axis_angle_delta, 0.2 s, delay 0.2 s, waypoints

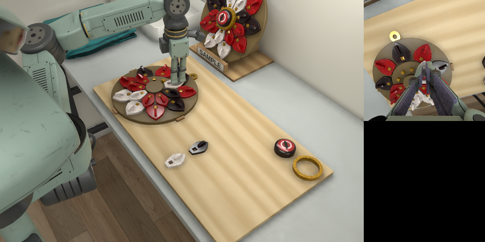R 696 160 105, -1 -1 -100, -47 -88 1, 6. Base. Camera 95 -487 787, 49 51 -71, 71 -70 -2

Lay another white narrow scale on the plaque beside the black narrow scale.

position: 2.3 3.0 -2.3; rotation: 0.33 -0.11 -0.94 1.5; gripper: 0.4
base: 0.0 0.0 0.0
